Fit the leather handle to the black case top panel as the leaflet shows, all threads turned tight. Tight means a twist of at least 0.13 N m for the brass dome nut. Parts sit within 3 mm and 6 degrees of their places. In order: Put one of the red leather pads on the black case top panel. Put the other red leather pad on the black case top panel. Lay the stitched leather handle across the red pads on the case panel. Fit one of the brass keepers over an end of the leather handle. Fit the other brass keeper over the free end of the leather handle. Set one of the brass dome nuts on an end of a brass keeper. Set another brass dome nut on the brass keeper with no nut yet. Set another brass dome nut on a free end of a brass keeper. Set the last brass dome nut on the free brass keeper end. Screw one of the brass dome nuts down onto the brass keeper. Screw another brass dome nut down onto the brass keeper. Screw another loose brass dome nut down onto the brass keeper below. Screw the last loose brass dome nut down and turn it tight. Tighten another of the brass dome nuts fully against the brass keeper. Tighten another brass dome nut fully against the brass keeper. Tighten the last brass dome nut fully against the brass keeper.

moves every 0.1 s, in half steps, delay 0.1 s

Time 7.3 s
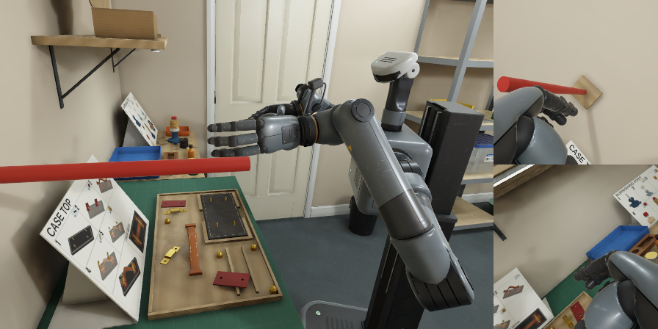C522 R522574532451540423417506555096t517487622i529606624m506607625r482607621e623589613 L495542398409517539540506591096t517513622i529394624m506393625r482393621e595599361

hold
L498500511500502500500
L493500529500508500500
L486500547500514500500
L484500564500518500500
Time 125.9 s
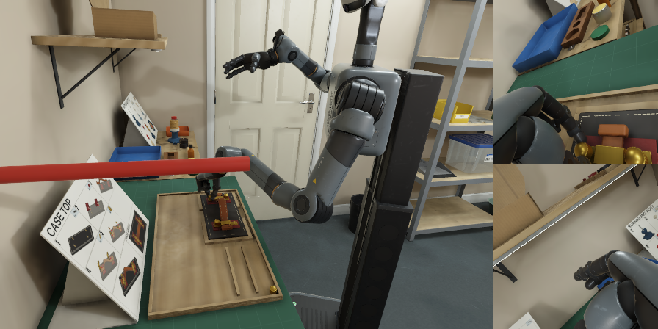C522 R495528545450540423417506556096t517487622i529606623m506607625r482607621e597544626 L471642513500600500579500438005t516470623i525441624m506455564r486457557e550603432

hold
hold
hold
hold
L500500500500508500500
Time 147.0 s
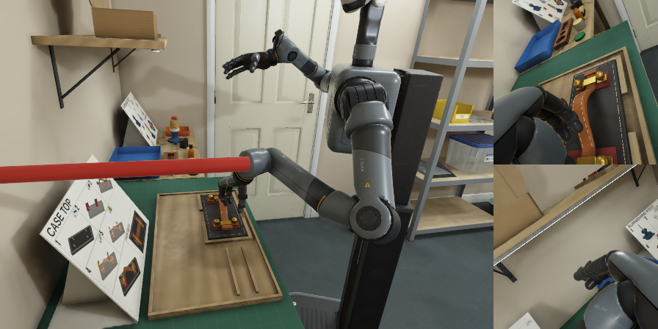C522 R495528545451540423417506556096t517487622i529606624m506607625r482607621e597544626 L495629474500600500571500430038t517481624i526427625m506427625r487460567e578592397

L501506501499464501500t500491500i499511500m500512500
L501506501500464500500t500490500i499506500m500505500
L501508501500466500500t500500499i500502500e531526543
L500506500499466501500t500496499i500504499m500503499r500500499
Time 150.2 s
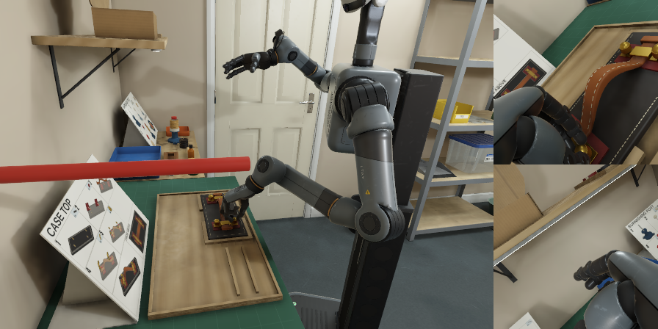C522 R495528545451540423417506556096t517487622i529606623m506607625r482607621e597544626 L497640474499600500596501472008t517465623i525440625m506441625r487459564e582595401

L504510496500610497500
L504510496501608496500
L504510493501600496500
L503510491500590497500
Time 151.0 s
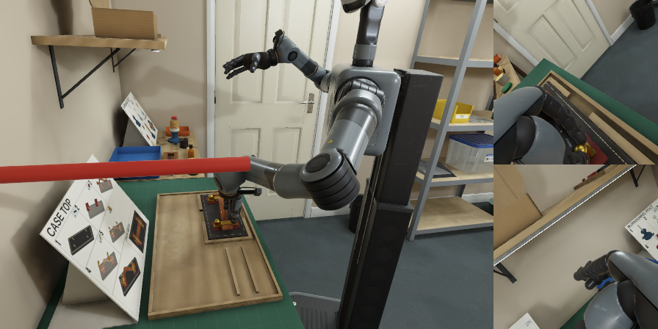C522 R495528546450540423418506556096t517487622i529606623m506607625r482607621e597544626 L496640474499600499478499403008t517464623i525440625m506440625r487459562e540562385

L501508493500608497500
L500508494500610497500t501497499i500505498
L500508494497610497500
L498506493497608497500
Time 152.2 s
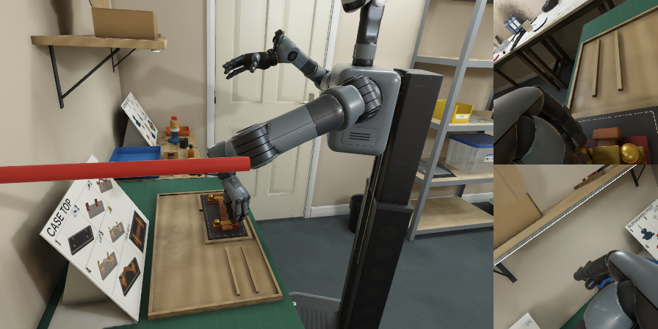C522 R495528546450540423417506556096t517487622i529606623m506607625r482607621e597544626 L496641474500600500435500576008t517466624i524442624m506442625r487459562e507557420

hold
hold
Li500501500
L500500500499496501500t501497499m500501500
L500496506499488501500t500501500i500499500m500499500
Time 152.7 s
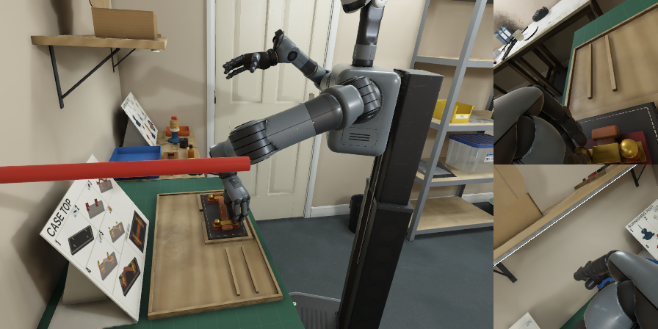C522 R495528546450540423417506556096t517487622i529606623m506607625r482607621e597544626 L496640474500600500436500577008t517466624i524443624m506442624r487459562e507556420

L500496506500468500500
L500500503500444500500t500502500i500498500m500498500
L501502499500418500500t500502500
L501502499500398500500m500499500e524502454
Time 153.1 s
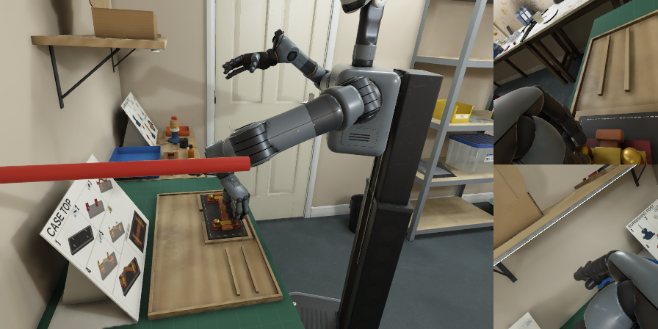C522 R495528545451540423417506556096t517487622i529606623m506607625r482607621e597544626 L496640475500600499415500552011t517468624i525441624m506440625r487459562e509558416

L500500497501390501500i500499500
L501500499501388501500
L503500497501388501500e545488428
L503500497501388501500
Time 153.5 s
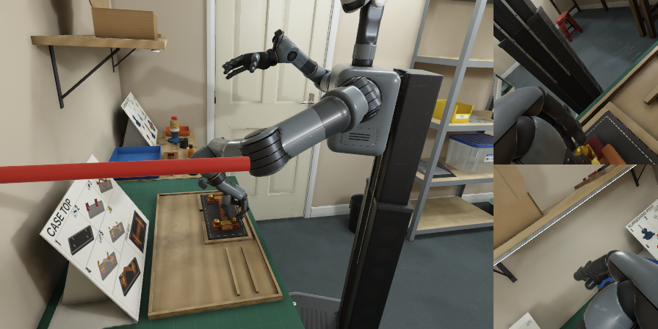C522 R495528545451540423417506556096t517487622i529606623m506607625r482607621e597544626 L496640475500600499404499471013t517469624i525440624m506439625r487459562e517556402

L503500500501386501500m500499500
L503500500501390501500r500500501
L501500499501398501500r500500503e553468446
L504502498500408503500i500499500
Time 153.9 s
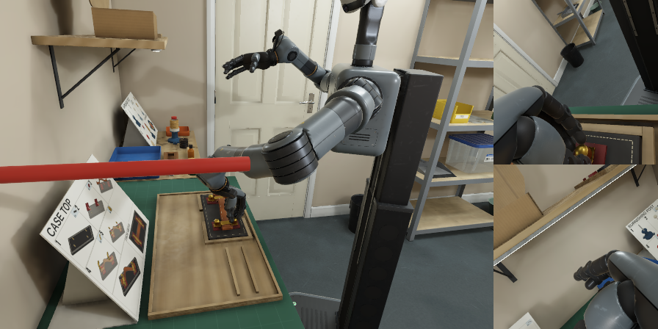C522 R495528545451540423417506556096t517487622i529606623m506607625r482607621e597544626 L496640474500600499458499409013t517469624i525440624m506439625r487459563e529551388

L504502501500418503500
L504500504501426501500e553510470
L504500504501430501500e567544475
L504500504500428503500
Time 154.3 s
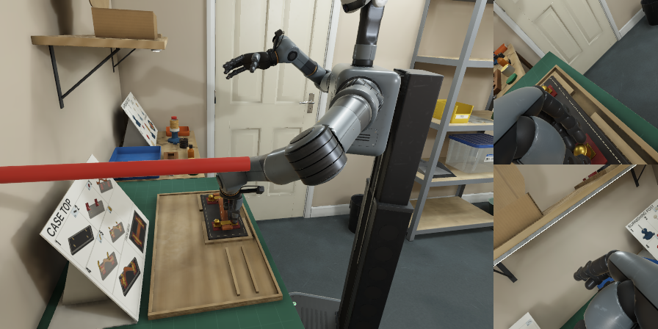C522 R495528545451540423417506556096t517487622i529606623m506607625r482607621e597544626 L497640474501600499518498402014t517469624i525439624m506438625r487459565e541553382

L504500504500424503500
L503500506500410503500
L502500504499394504500
L500498503497386506500
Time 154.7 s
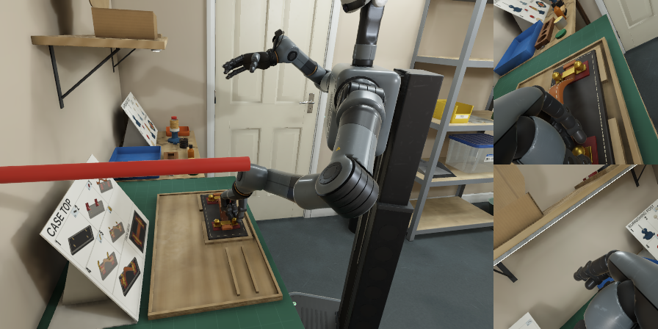C522 R495528545451540423417506556096t517487622i529606623m506607625r482607621e597544626 L497640475502600500573498432014t517469624i525439624m506438625r487459565e560574384

L500498503497386506500
L500498503497386503500m500502499
L499498504497392503500
L500498506497410503500e514566606
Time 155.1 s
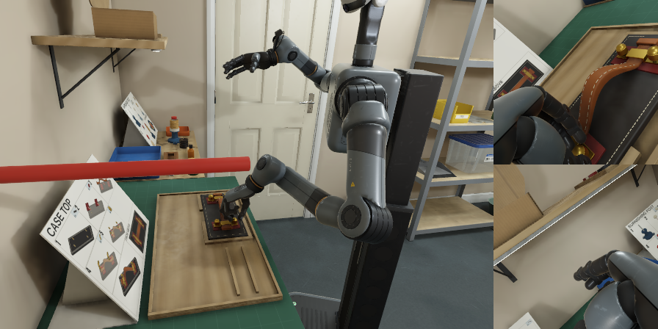C522 R495528545451540423417506556096t517487622i529606623m506607625r482607621e597543626 L497640475501600501599499511014t517469624i525439624m506437625r487459565e574598406

L502498504497434500500
L503500503497466500500
L503500503m500503499
Lm500504499
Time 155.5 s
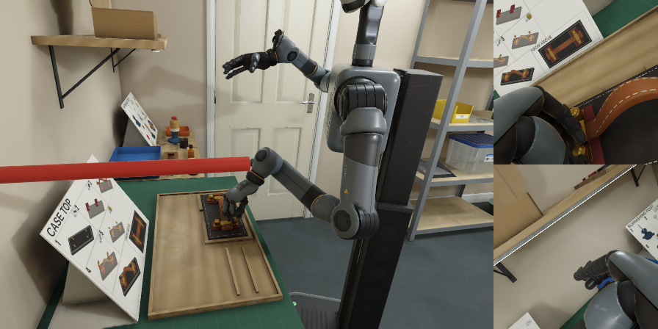C522 R495528545451540423417506556096t517487622i529606623m506607625r482607621e597544626 L497640475500600500587500549015t517469624i525439624m506436625r487459565e574603416

hold
L501500501t500497500i500502500m500502499r500500501
L499504501500506500500t500495500i500504500m500501499
L499508501500514500500
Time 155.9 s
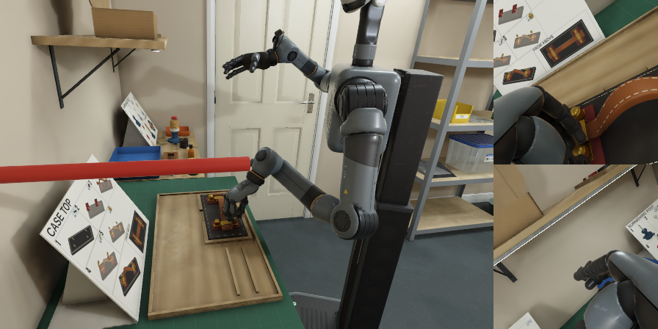C522 R495528545451540423417506556096t517487622i529606623m506607625r482607621e597544626 L497640475500600500587500549013t517467624i525440624m506437625r487459566e574603416

L499506501500534500500t500495500i500504500
L500504500501558499500t500501500i500504500m500499501
L501504499500584497500i500504500e482440404
L501504499500604497500t500498499i500500499
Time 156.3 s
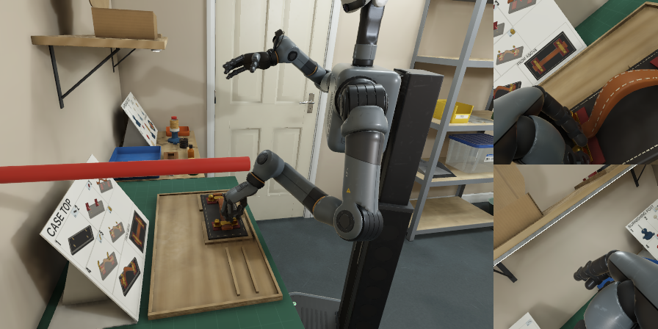C522 R495528545450540423417506556096t517487622i529606623m506607625r482607621e597544626 L497641475500600500598500518009t517466624i524443625m506437624r487459566e572595402

L500504497501612499500t500491498i500502499m500503499e452398393
L501502496503612500500t500489497m500504498r500500498
L500502494501612499500t499489497i500503499r500500497
L496500496501610499500t498490497m500504499
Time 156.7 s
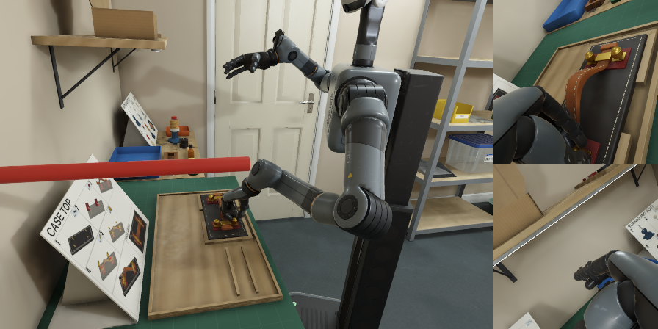C522 R496528545450540423417506556096t517487622i529606623m506607625r482607621e597544626 L498641476500600499579499439006t519464623i524445624m506437624r487459565e558572383

L491500495501594499500t498490497i500503499m500505498r500500497
L488498495503580500500t498489496r500500497
L490500496501574499500t497488496m500505498
L489500498500572500500t497487495i500502499m500506498r500500497
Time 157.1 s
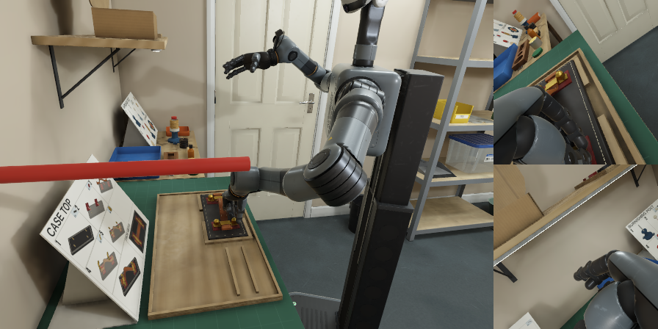C522 R496528545450540423417506556096t517487622i529606623m506607625r482607621e597544626 L498641475500600499522499403004t520463623i524447623m506438624r487459561e538552383

L487498499500578500500t497487496i500503499
L487498502501588499500t496486495m500507497r500499498
L489498506503598497500r500499498
L489498509504608498500
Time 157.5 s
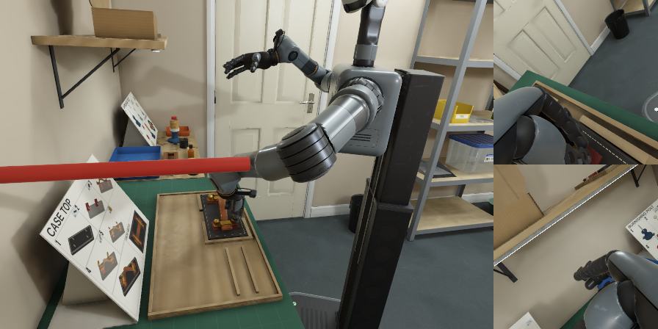C522 R496528545450540423417506556096t517487622i529606623m506607625r482607621e597544626 L498641474500600499462499407003t520462623i524448623m506437624r487459559e527551390

L490498510503612500500
L492498512501614499500t495487495m500508497r500499499e438522579
R499502507 L493498513501614499500t499486495m500506498e441514582
L496498516501614499500e451512580
